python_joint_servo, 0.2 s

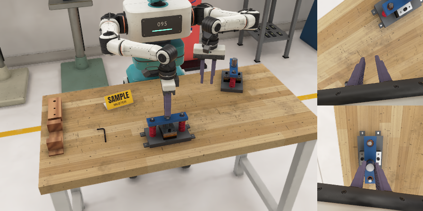R joints 98 10 -87 52 -87 97 -40, 592 -90 140, 1 0 -100, -99 14 -1, 25. L joints 103 28 -84 88 -79 102 -140, 480 120 186, 0 0 -100, -37 -93 0, 31. Torso joints 369. Base. Camera 1650 -368 976, -78 18 -59, 23 97 -1
right.servo_j([1.707, 0.174, -1.524, 0.904, -1.513, 1.700, -0.696])
right.gripper.move(0.025)
left.servo_j([1.793, 0.486, -1.467, 1.538, -1.378, 1.785, -2.437])
left.gripper.move(0.031)
torso.move(0.369)
base.move(0.000, 0.000, 0.000)

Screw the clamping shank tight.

right.servo_j([1.708, 0.177, -1.528, 0.904, -1.504, 1.700, -0.210])
right.gripper.move(0.000)
left.servo_j([1.794, 0.485, -1.467, 1.539, -1.378, 1.785, -2.435])
